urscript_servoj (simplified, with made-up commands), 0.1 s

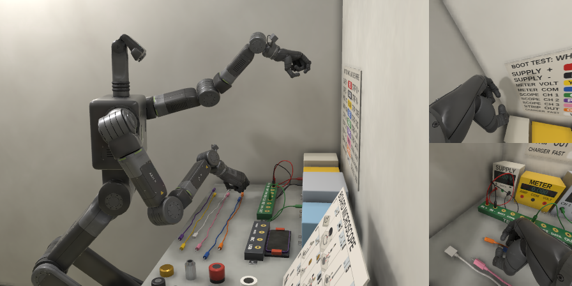R joints 25 2 -49 104 -4 -76 73, 448 98 790, 8 48 -87, 98 -17 0, 8, tips 17 31 107, 18 63 108, 7 44 75, -10 40 66, -21 39 59. L joints 102 -2 -34 45 20 -80 44, 724 55 1258, 38 -21 -90, -91 -26 -32, 8, tips 18 -30 106, 18 -64 108, 6 -43 74, -10 -40 66, -22 -39 59. Torso joints 264. Base. Camera 267 -1493 1339, 6 98 -21, 100 -7 -5
right: servoj([0.4371, 0.0311, -0.8585, 1.8097, -0.0745, -1.3229, 1.2705])
right: rq_move(234)
right: set_thumb([0.017, 0.031, 0.107])
right: set_index([0.018, 0.063, 0.108])
right: set_middle([0.007, 0.044, 0.075])
right: set_ring([-0.010, 0.040, 0.066])
right: set_little([-0.021, 0.039, 0.059])
left: servoj([1.7715, -0.0340, -0.5914, 0.7831, 0.3525, -1.4001, 0.7689])
left: rq_move(233)
left: set_thumb([0.018, -0.030, 0.106])
left: set_index([0.018, -0.064, 0.108])
left: set_middle([0.006, -0.043, 0.074])
left: set_ring([-0.010, -0.040, 0.066])
left: set_little([-0.022, -0.039, 0.059])
set_torso([0.264])
set_base([0.000, 0.000, 0.0000])

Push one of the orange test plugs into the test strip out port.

right: servoj([0.4482, 0.0145, -0.8562, 1.7718, -0.0688, -1.3114, 1.2695])
right: rq_move(233)
right: set_thumb([0.018, 0.030, 0.106])
right: set_index([0.018, 0.062, 0.107])
right: set_middle([0.006, 0.044, 0.074])
right: set_ring([-0.010, 0.041, 0.066])
right: set_little([-0.021, 0.039, 0.060])
left: servoj([1.7716, -0.0340, -0.5912, 0.7822, 0.3528, -1.3995, 0.7685])
left: rq_move(232)
left: set_middle([0.007, -0.043, 0.075])
left: set_ring([-0.010, -0.041, 0.065])
left: set_little([-0.021, -0.039, 0.059])
set_base([0.000, 0.000, 0.0002])
